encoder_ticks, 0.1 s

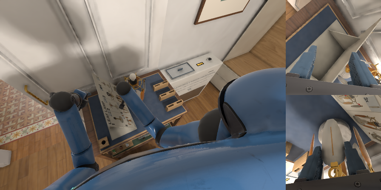R joints -21 10 109 -18 -105 46, 519 -120 1074, 31 -20 -93, 54 84 0, 43. L joints -10 11 131 0 -109 -127, 525 136 1199, 54 -10 -84, 55 -71 44, 64. Torso joints 845. Base. Camera 95 -27 1757, 50 -22 -84, -40 -92 0
1813,2162,3292,1844,851,2576,43,1931,2170,3540,2047,811,602,64,845,0,0,2048

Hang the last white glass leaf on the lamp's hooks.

1822,2164,3274,1848,871,2573,31,1932,2170,3541,2047,810,602,64,845,0,0,2048
